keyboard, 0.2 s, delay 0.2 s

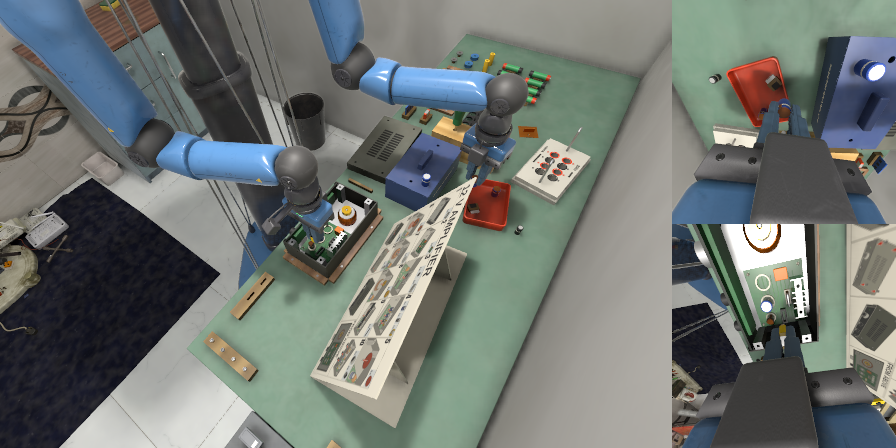R -111 674 418, 0 100 0, 81 0 -59, 8. L 273 663 551, 0 100 -1, -71 1 71, 18. Base. Camera 780, -8 83 55, 100 9 0

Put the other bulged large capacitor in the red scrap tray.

R> x7 L> d9 f8 w3 x17
